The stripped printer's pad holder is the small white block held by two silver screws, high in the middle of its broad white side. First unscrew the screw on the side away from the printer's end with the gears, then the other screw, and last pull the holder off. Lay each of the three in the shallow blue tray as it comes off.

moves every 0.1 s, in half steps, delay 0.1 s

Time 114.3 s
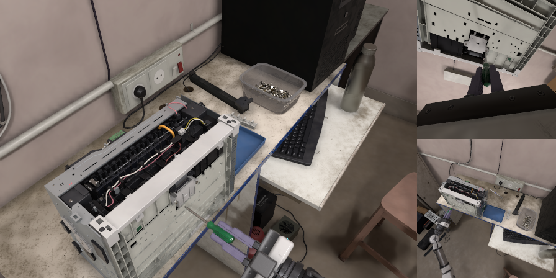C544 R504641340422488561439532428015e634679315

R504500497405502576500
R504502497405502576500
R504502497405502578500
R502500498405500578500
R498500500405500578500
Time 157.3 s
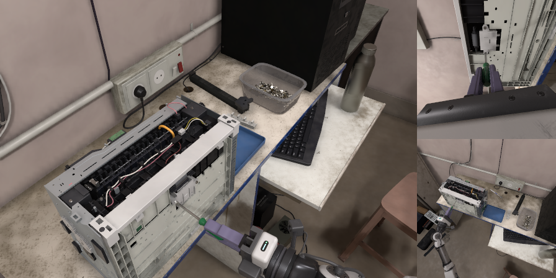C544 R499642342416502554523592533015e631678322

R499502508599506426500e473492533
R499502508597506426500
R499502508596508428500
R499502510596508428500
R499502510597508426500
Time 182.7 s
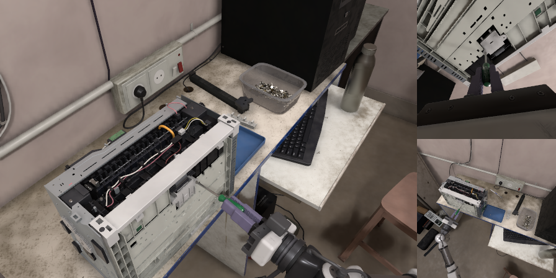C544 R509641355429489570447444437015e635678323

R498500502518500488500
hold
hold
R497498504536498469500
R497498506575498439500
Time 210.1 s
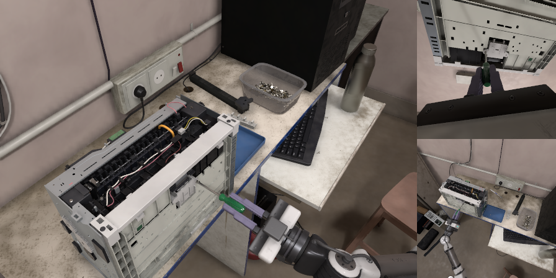C544 R509641355417485554448556436015e644669346

R502502512593506426500
R502500512593506426500
R502500512593504426500
R502500512593504426500
R500500512592504428500e438396587
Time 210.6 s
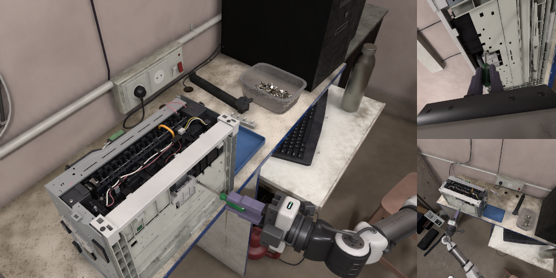C544 R509641355413502549505600506015e637649373

R500502512593504426500
R500502512593504426500
R500502512591504425500
R500504514591506423500
R500504516591508423500
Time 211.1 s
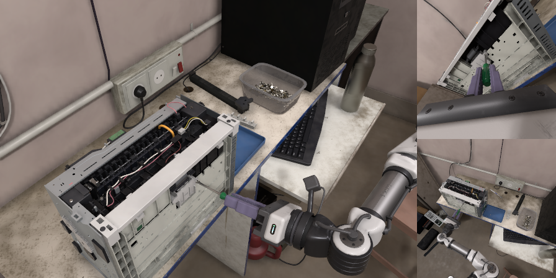C544 R509641354418514556556544570015e617622387

R502504516586508429500e405402504
R506504517555508451500
R510504515
R515504512505510493500
R517504506496512501500
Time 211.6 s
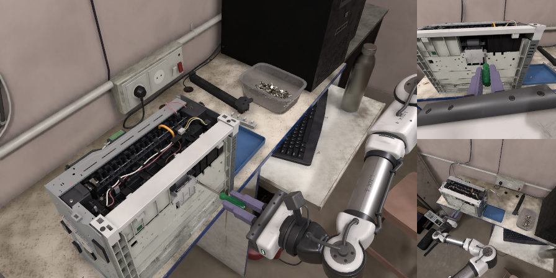C544 R509641354423516562560483578015e605607388

R520504505462512527500
R520504503426512555500
R507502495410504573500
R501502494407500578500
R503500494407500578500
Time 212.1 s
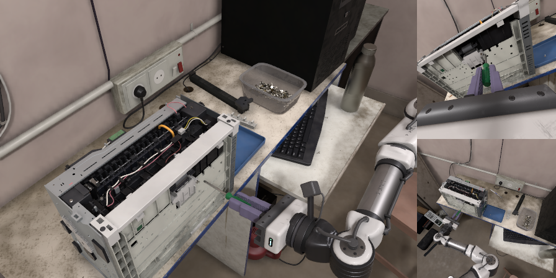C544 R512642354420516558558546567015e623628385

R505498495407500578500
R505500495407500578500
R503502494407500578500
R503502494407500578500
R505502495407500578500
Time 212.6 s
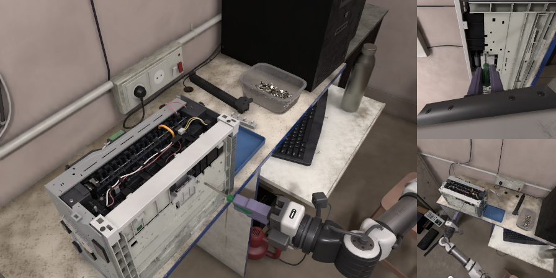C544 R513641354414500551499600498015e643656365

R505500495407500576500
R503500494407500576500
R503500496407502576500
R503500496405502578500
R503500494405500578500
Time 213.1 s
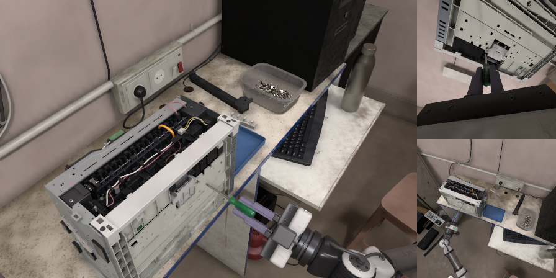C544 R514641353420485558442544432015e646672339

R503500494405500578500
R504500497405500576500
R504500499405502576500
R500502500407502576500
R496502499407502576500
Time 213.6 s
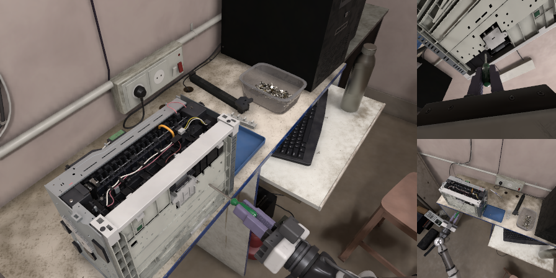C544 R515641353432487572448440439015e639677323

R496500501405500578500e470508468
R496498501412500573500
R498500502444500545500
R500500502480500517500
R500500500497500504500
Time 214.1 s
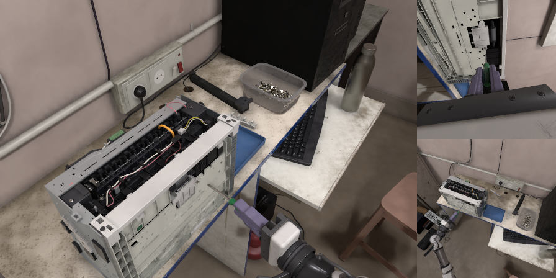C544 R514642353436499577496400496015e634679317

hold
R498500500
R490500503498494500500
R481498506496490501500
R481498510498492502500
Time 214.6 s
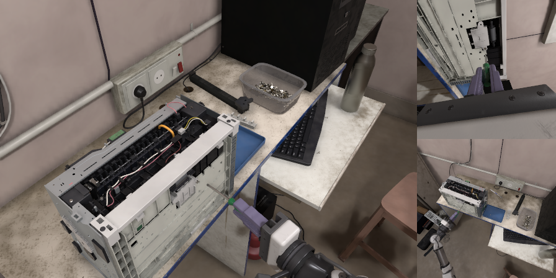C544 R513642354434500575497400497015e634679316

R485500510
R491500507
hold
hold
hold
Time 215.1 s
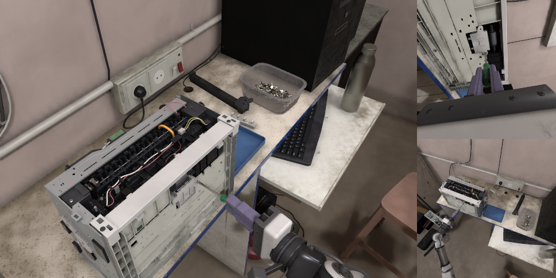C544 R510641355432499573498400498015e632679314

R498500500
R496500501498500502500
R496500501491500507500
R498500502487500510500
R500500502504500497500
R500500500523500481500
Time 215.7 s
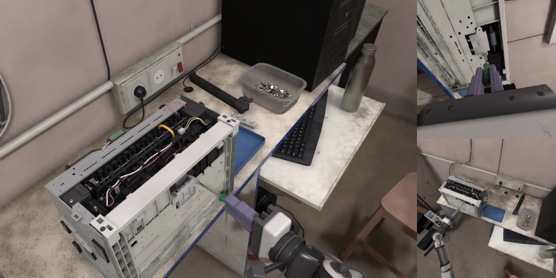C544 R510641356432501573502400503015e632679313

R500500500507500495500
R500500500482500516500
R500500500495500505500
R500502500518500484500e504500501
R500502500507500493500
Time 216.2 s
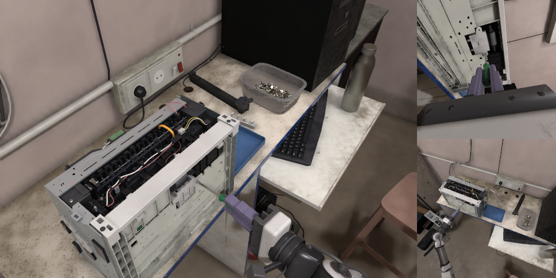C544 R510641356432499573498400498015e632679314

R500500500482500514500
R500500502487500510500
R498500502503500496500
R498500502509500493500
hold
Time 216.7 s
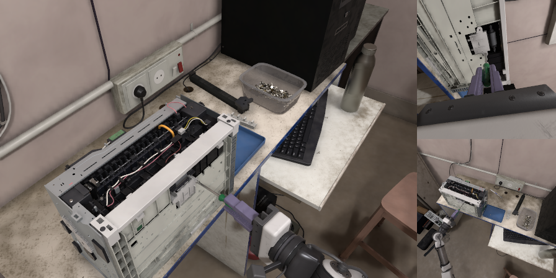C544 R510641356432500573499400499015e632679313

hold
R500500500
R502500498
R504500499
hold
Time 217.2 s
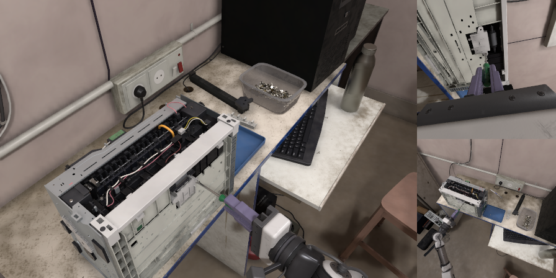C544 R510641355432499573498400498015e632679314

hold
hold
R498500502
R496500503498500500500
R496500503491500507500
R496500503489500511500
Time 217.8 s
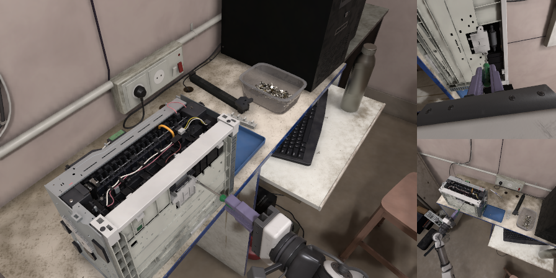C544 R510641355432500574499400499015e632679313

R496500503506500497500
R496502503522498483500
R497502506507498495500
R497502506482500514500
R497500506496500503500e497502490
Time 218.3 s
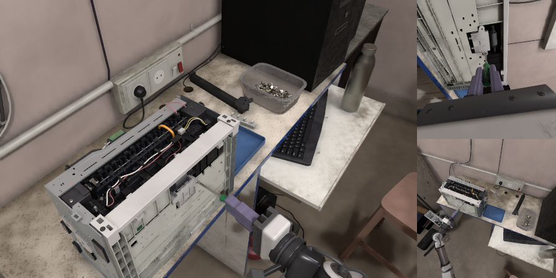C544 R510641355432500573498400498015e632679314

R497500506518500486500e501500496
R497500506507500495500
R496498503484500514500
R495500505487500510500
R493500505504500499500
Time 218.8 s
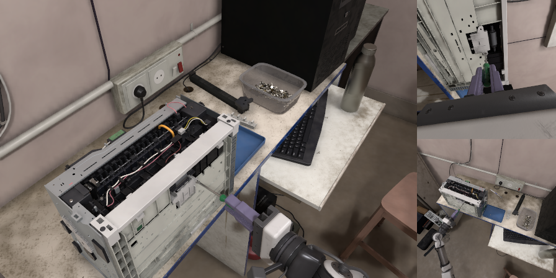C544 R510641355432501573501400502015e632679313

R493502507509500495500
hold
hold
R500502502
R502502498
